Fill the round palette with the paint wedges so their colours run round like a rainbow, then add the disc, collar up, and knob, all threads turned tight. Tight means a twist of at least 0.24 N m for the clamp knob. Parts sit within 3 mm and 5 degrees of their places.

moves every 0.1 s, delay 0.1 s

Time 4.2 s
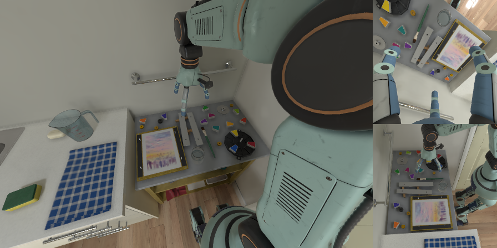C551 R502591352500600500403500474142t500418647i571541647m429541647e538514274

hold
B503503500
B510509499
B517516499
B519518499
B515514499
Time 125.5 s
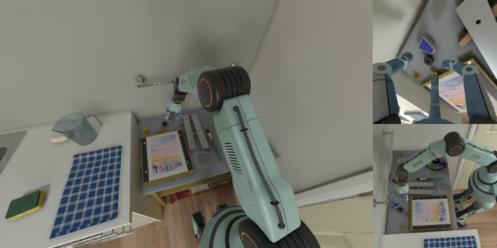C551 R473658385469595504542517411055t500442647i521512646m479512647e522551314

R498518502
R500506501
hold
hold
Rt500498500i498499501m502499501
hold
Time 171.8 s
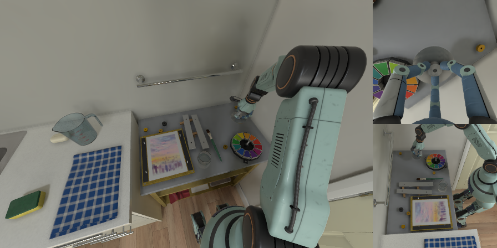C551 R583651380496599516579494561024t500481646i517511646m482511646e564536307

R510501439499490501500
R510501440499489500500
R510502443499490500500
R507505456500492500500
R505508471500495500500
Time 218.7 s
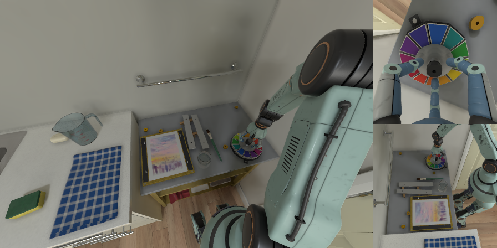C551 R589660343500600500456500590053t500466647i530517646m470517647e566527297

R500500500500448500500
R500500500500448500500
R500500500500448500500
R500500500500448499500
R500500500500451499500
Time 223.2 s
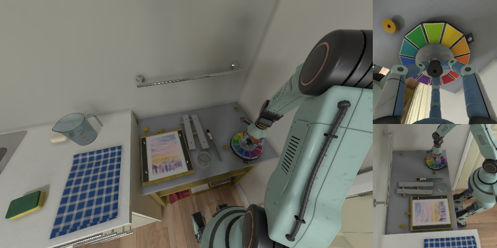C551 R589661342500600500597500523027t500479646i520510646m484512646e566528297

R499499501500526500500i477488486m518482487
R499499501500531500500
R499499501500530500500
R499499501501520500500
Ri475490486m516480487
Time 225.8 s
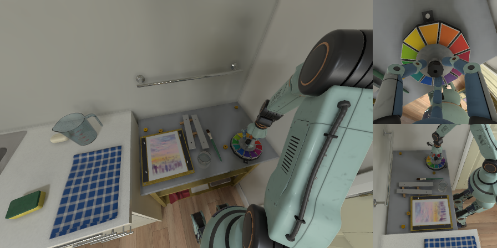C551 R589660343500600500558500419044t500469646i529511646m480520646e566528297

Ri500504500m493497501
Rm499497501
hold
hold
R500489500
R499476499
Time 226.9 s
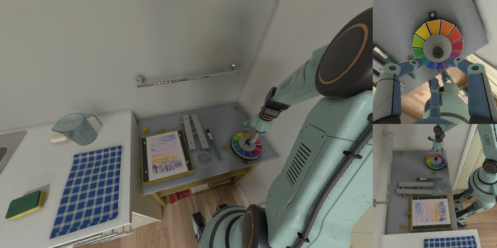C551 R585641340500600500558500419053t500465646i530517646m470517647e560518284

hold
hold
hold
hold
hold
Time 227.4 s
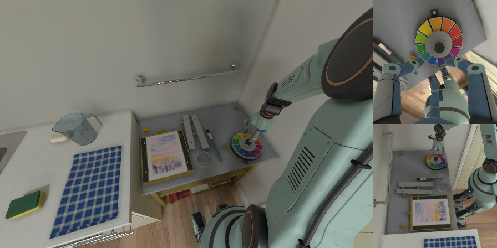C551 R584638339500600500558500419053t500465646i530517646m470517647e558517281

hold
hold
hold
hold
hold
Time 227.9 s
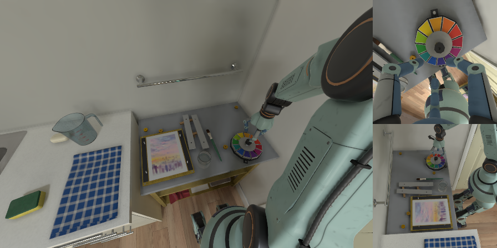C551 R584638339500600500558500419053t500465646i530517646m470517647e558517281

done
